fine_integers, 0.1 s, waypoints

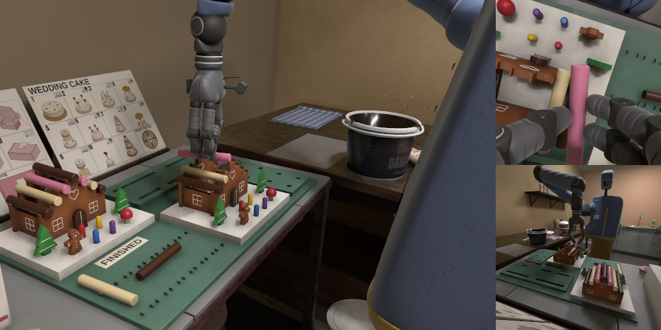R 639 -45 192, -4 4 -100, -39 92 5, 12, tips 0 -18 177, 15 16 179, -15 16 178. Camera 13 620 503, 57 -74 -36, -78 -62 4
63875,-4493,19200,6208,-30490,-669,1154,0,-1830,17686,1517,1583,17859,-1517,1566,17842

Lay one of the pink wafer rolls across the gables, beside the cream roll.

65942,-8201,17720,3310,-31165,-319,3,0,-1377,17528,1517,1174,17757,-1517,1214,17736
